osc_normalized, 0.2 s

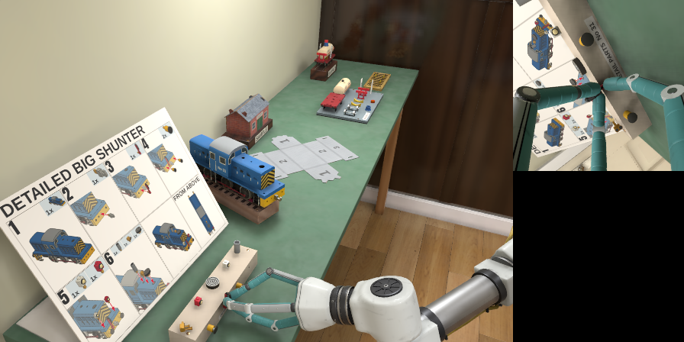R 547 -6 46, 93 4 -36, -22 86 -47, 4, tips 0 -4 199, 12 6 200, -7 5 200. Base. Camera 241 507 676, 39 -77 -51, -89 -45 1

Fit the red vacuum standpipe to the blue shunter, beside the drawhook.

[-0.001, -0.001, 0.005, 0.000, 0.000, 0.000, 0.97, 0.000, 0.000, 0.000, 0.000, 0.000, 0.000, 0.000, 0.000, 0.000, 0.000, 0.000, 0.000]
